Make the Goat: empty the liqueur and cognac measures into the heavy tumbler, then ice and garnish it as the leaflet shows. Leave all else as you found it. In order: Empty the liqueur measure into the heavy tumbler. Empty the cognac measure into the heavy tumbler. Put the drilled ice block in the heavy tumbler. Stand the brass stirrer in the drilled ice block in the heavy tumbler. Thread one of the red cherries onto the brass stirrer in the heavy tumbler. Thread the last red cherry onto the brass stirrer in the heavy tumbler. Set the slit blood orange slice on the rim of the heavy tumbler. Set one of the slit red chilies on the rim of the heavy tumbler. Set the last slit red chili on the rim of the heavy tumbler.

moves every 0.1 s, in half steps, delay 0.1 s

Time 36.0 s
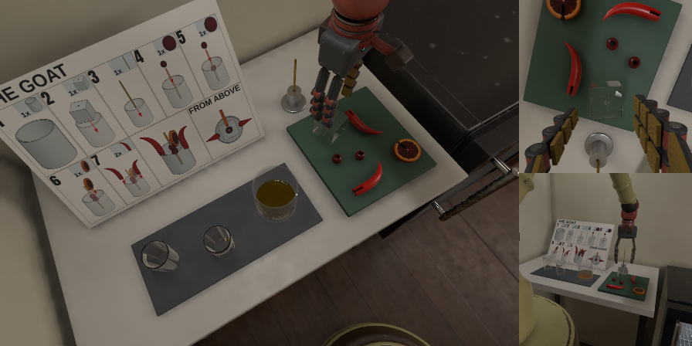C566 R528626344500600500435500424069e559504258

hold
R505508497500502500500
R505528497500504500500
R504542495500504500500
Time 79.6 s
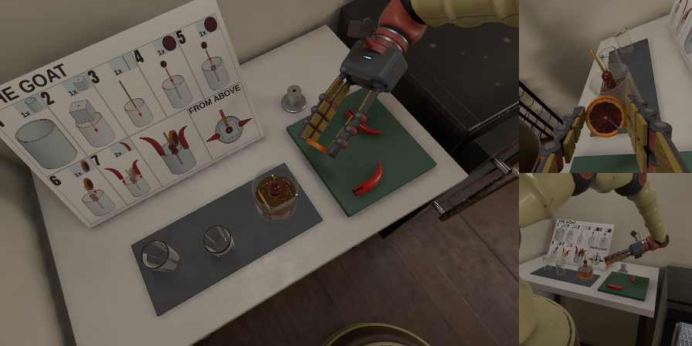C566 R518623323439537430444542572051e573537285

R461482496470524506500
R461484496470524506500
R462484495470524506500
R462482495470524506500
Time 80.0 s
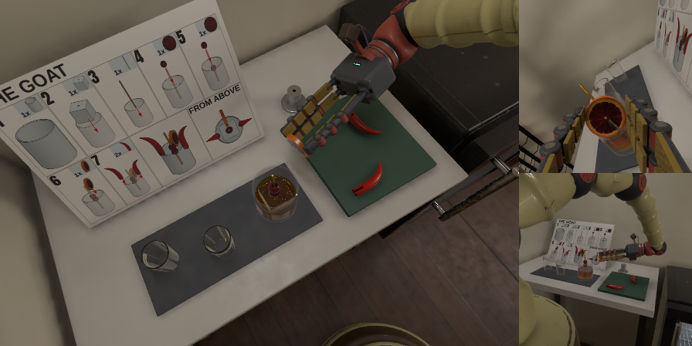C566 R510621322428522434453554570051e572540285

R462482495472526505500
R459484494472526505500
R458488492472524505500
R456496486479516505500
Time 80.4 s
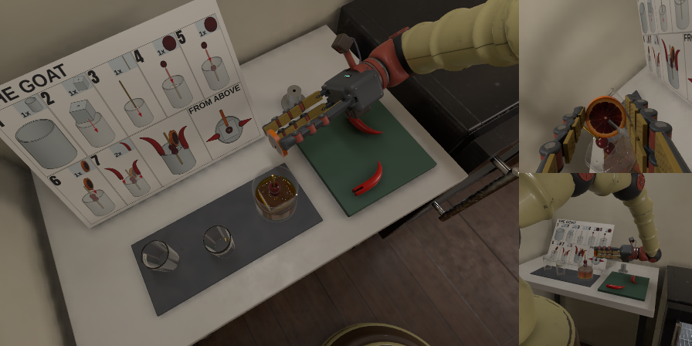C566 R501618321416506446463567564051e571539285

R459504483487510502500
R474504487
hold
R503496498
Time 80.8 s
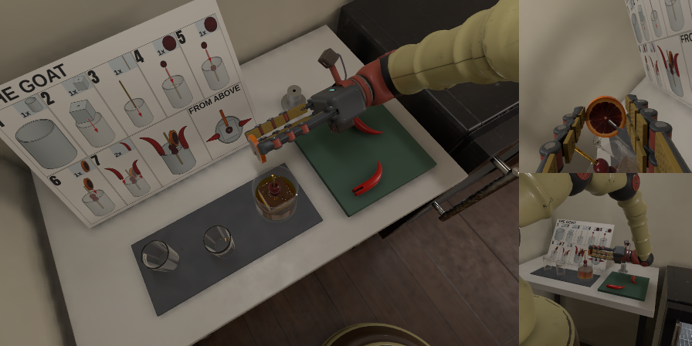C566 R494619319413500451466572561051e568540284

hold
R504498495
R510504483
R515512473498502501500
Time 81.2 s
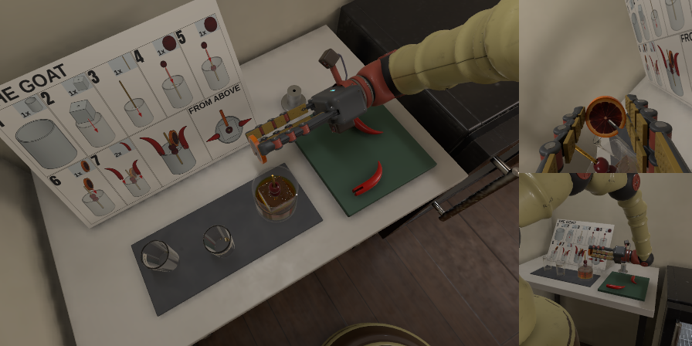C566 R494619318413501451466572561051e568540284

R514512478
R509510489
R505512497
R503518498
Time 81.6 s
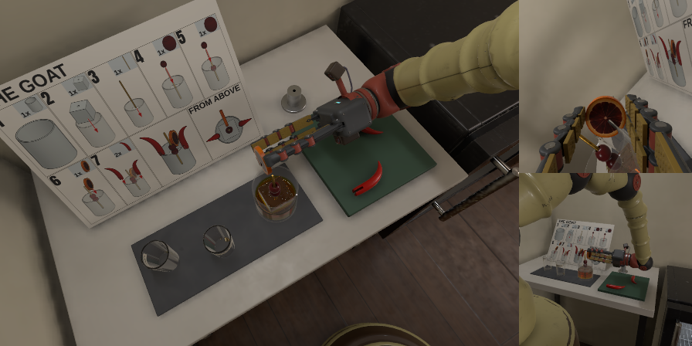C566 R497623315412500452466572560051e569541284

R502522499
R502522499
R503518498
R503512498
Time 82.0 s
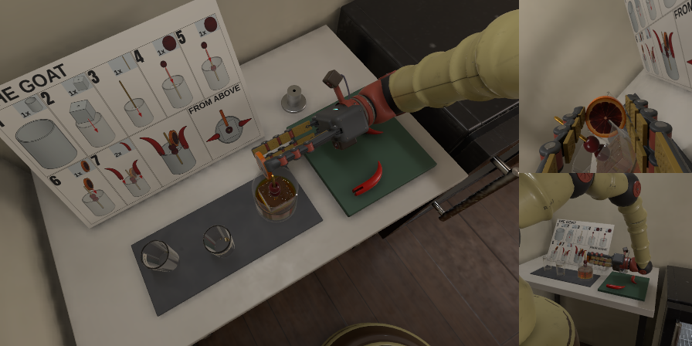C566 R497628315413499451466572560051e569545285

hold
R502500499
hold
hold
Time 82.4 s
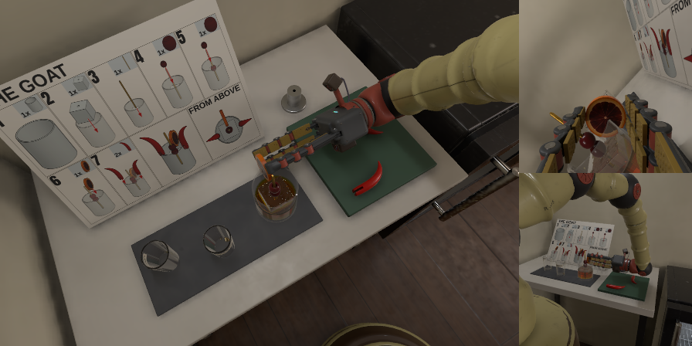C566 R497629315413499452466572560050e569546285

R502498499502500499511
hold
Re501518497
hold
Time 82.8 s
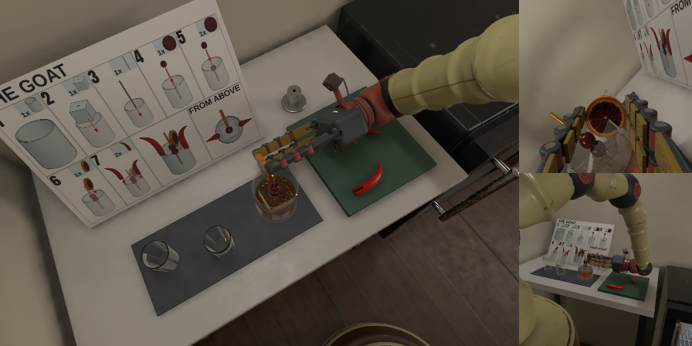C566 R497629315413500451466572560050e569546285

hold
hold
hold
hold
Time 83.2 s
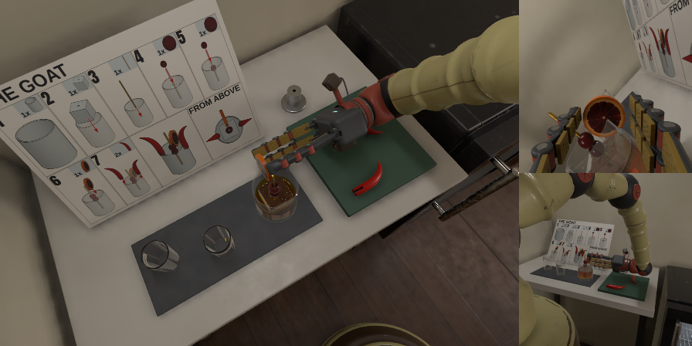C566 R497629315413500451466572561062e569546285

hold
hold
R530492511503498501500
R558490523504496499468
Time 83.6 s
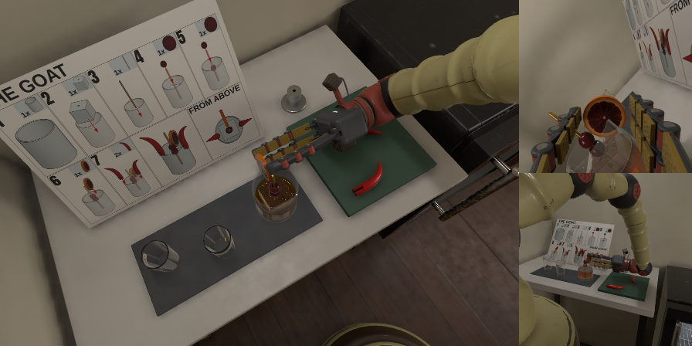C566 R498629316413501451466572561062e570546285

R574496522513492494500
R573504510522486490500
R567506502526480489500
R562508498527478486500
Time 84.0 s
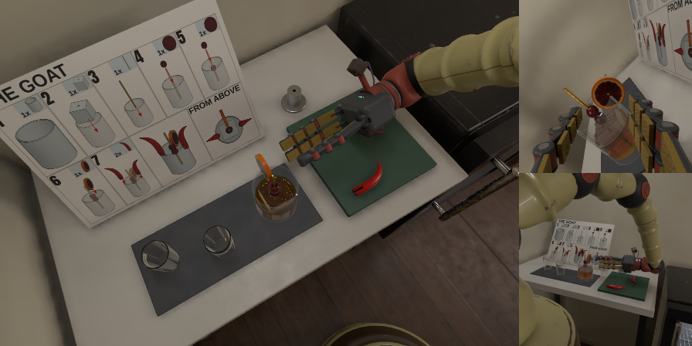C566 R514630319418512444465565567053e577544286

R559508498527478486500
R561508497527478486500
R562508498527478486500
R558508499529476492500
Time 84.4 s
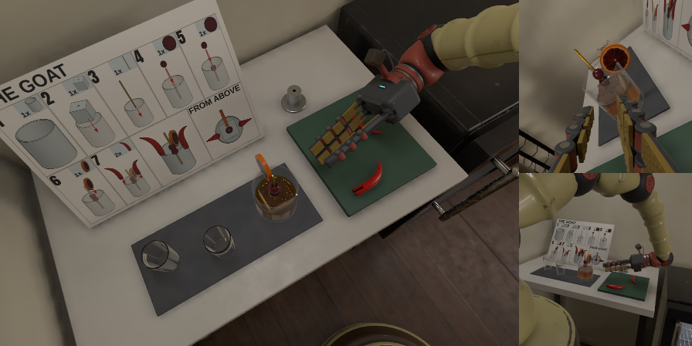C566 R527632320429532437460555573030e581540285

R537504497546470521500
R512500496565462552500
R501496497573458566500
R499496498574456571500
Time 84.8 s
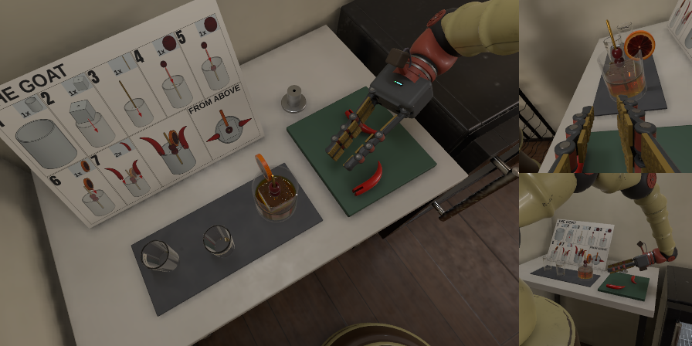C566 R531633319434538435436515575030e581538284

R501498497574456571500
R501498497574458571500
R501496497572458572500
R501496497572458572500
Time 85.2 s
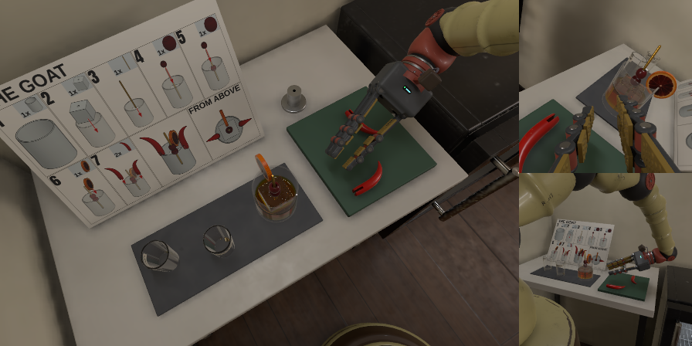C566 R531633319434538435430437533030e581540283

R502496499574458571500
R501496497574458571500
R501496497574458571500
R501498497574458571500
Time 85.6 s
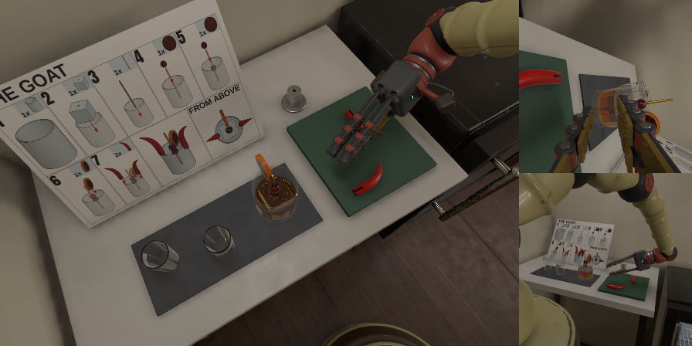C566 R531633319434538435466408480030e581541282

R502496499574458571500
R502496499574458571500
R501498497572458572500
R505498497568460567500
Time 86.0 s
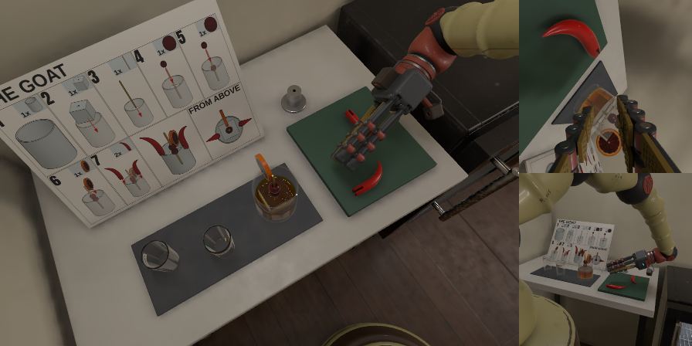C566 R531633320435538435533437430030e581543281

R525502497552466537500
R549504500535472505500
R560506499526476489500
R563510500524476486500
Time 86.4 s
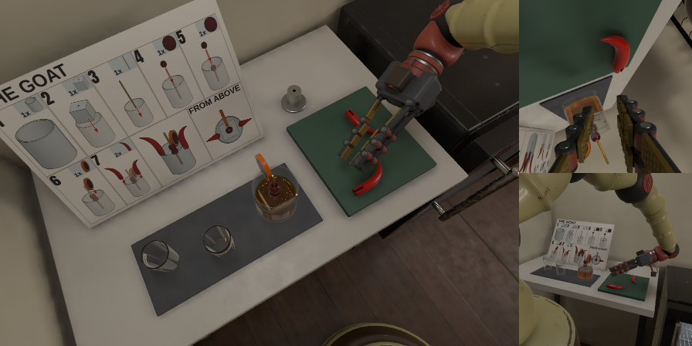C566 R540635320444550434557465426030e582540279

R563508500523476484500
R559508501520478484500
R538502498512486489500
hold
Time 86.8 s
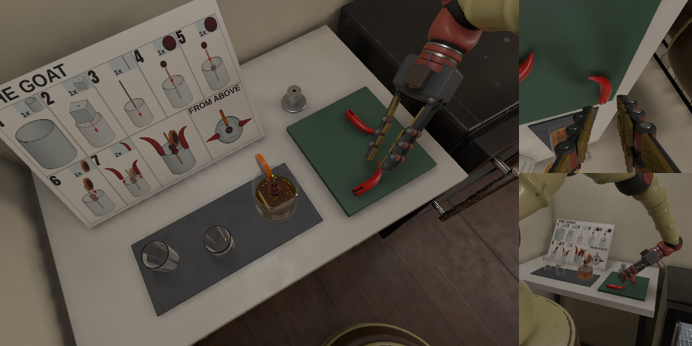C566 R551637320458563435564470430030e583536277

hold
R499498498
hold
hold
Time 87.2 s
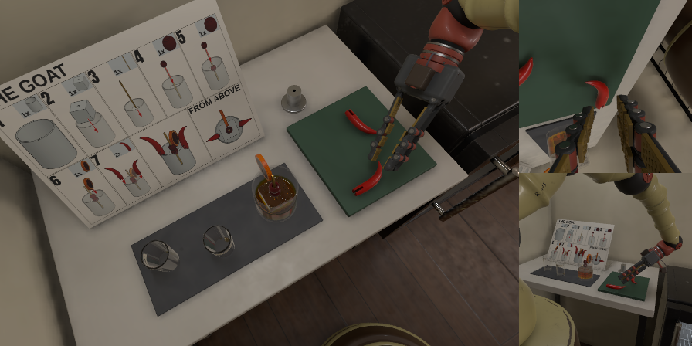C566 R551637320459563434565469430030e583536277

Re500528493
R499496496
hold
Re499520498
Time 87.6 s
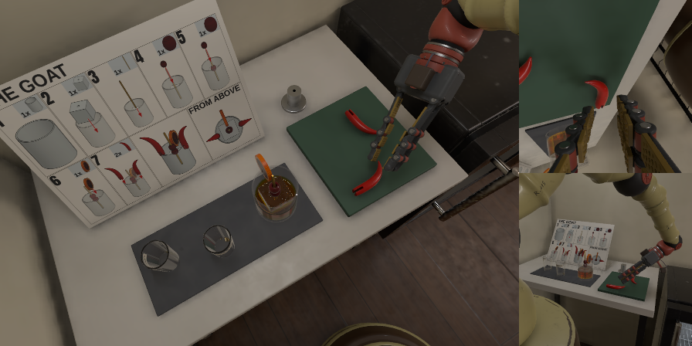C566 R551637320459564434565469430030e583537276

hold
hold
R495514486500496500500
R488530476500494500500
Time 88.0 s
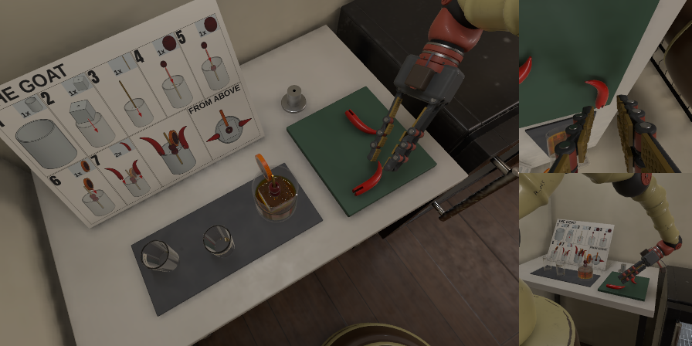C566 R550638319460564434565469431030e582538276

R485536471
R487528478
R493516483
hold
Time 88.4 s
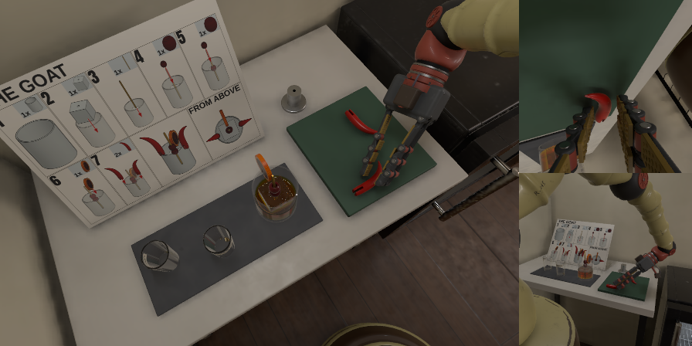C566 R548645315461563433566469432029e581539276

hold
R501498497500500500481
hold
hold
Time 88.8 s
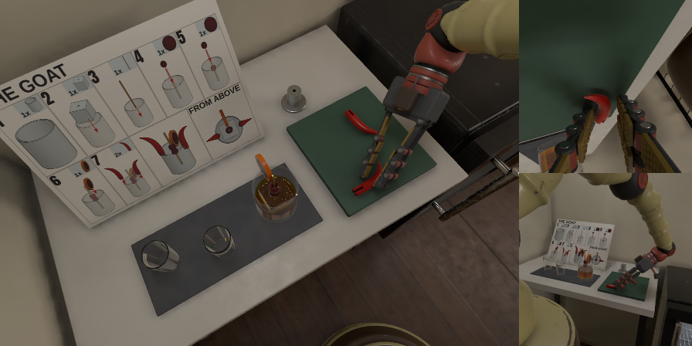C566 R548645315461563433566469432029e581539276

hold
hold
hold
hold
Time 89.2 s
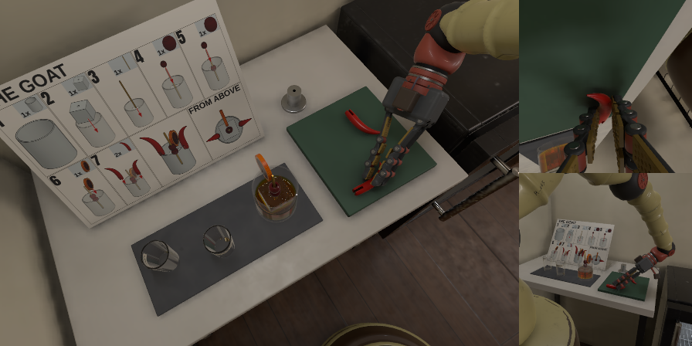C566 R548645315461563433566469432015e581540276

R502498499502500499495
R502498499502500499504
hold
hold
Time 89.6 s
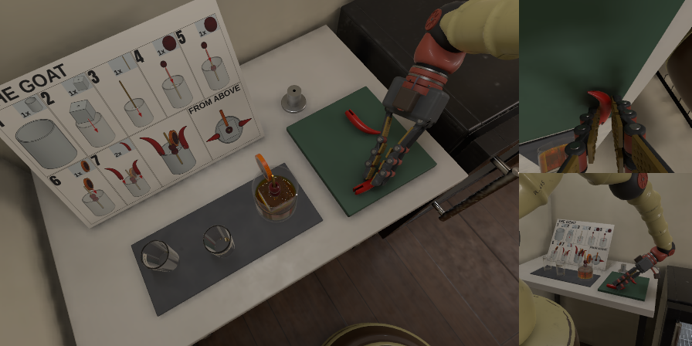C566 R548645315461564434566469432014e581539275

hold
hold
R489470498498500497500
R474442498496500491500
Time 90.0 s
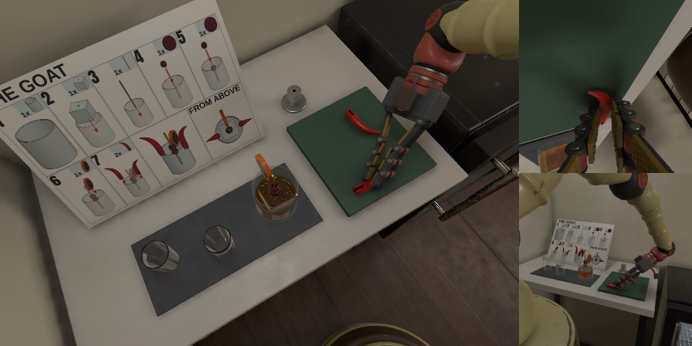C566 R547644315461563433566468432014e580538275

R452428497495498482500
R431432492489498474500
R419436493487498468500
R419438495489500466500
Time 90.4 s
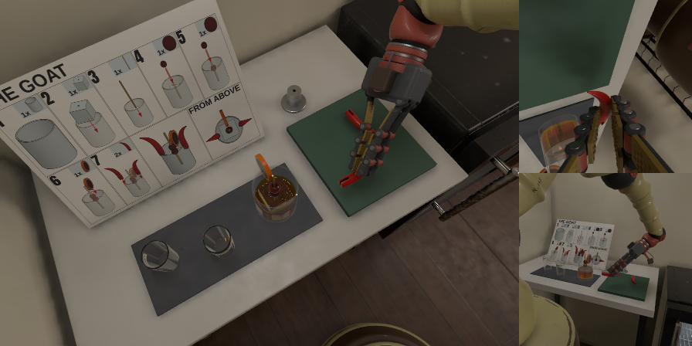C566 R534629314474566429559452435014e569532273

R419436495492502467500
R421434494493502469500
R422434493496500469500
R429440496497506463500
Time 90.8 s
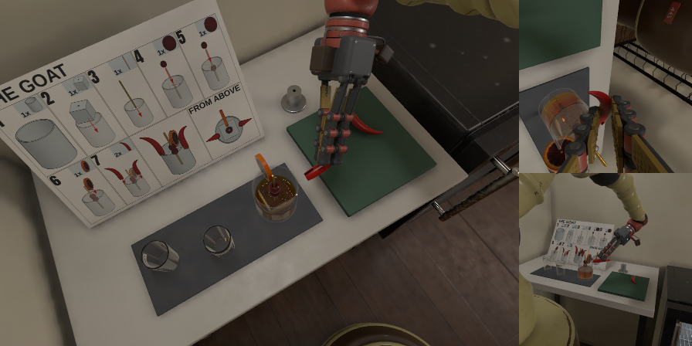C566 R518618313488566426546438437014e559530272

R456462496495532447500
R486486497493558430500
R506498498494572421500
R507496500495574419500
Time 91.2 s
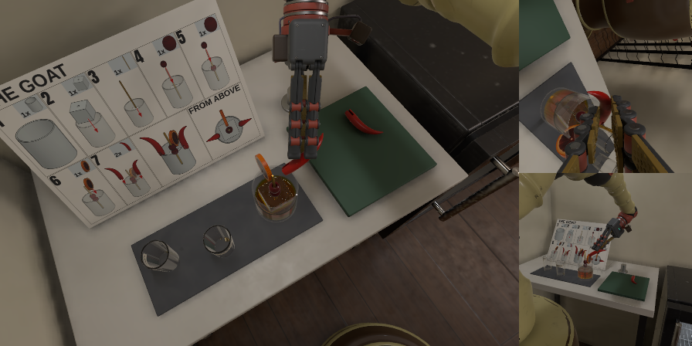C566 R509612313497567425497425433014e550529272

R505496497495574419500
R501498494495572419500
R501498497495572419500
R501500497495568423500
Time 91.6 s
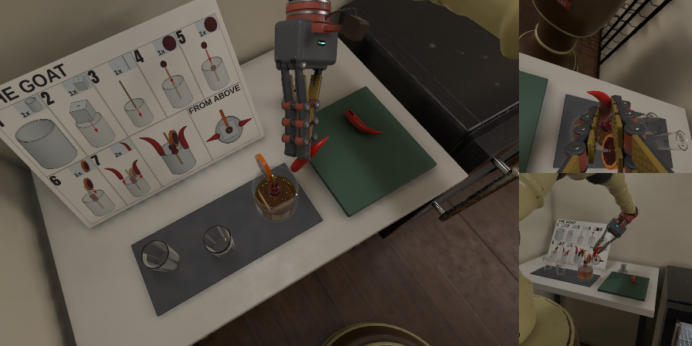C566 R510612313496566425419455464014e550528273

R499508498499544450500
R493516497500516478500
R495512496
R499504498
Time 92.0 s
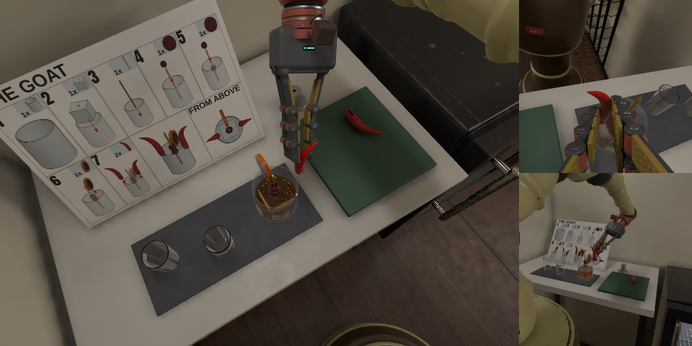C566 R508615313497567425405475481014e549529273

R503496498502500499500
hold
hold
hold
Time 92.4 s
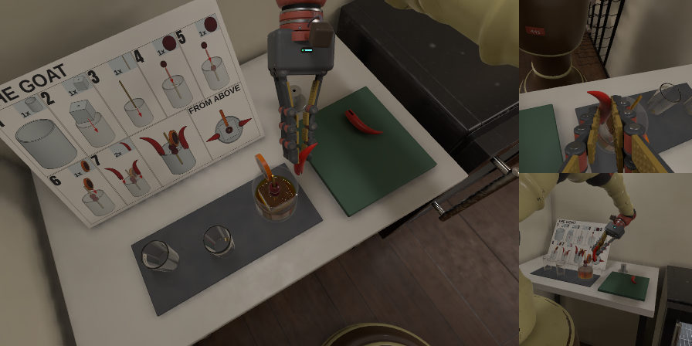C566 R508615313498567426405476481014e548529273

hold
Re498530508
R504496499
hold
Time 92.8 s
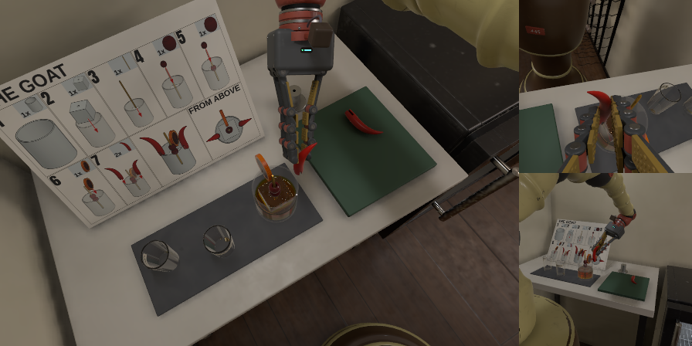C566 R508615313498567426405476481014e548530273

hold
hold
R496502498490496507500
R491506497484492511500
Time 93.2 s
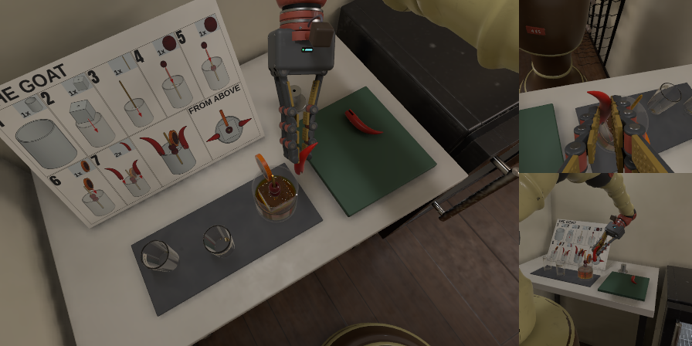C566 R508615313498566425405476481014e549530273

R493512497486494507500
R498510497
R503512493
R504512495
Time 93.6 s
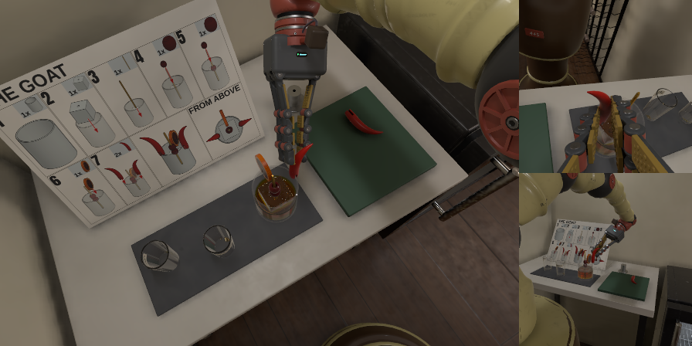C566 R507618313498560420407470480014e547538277

hold
hold
hold
hold
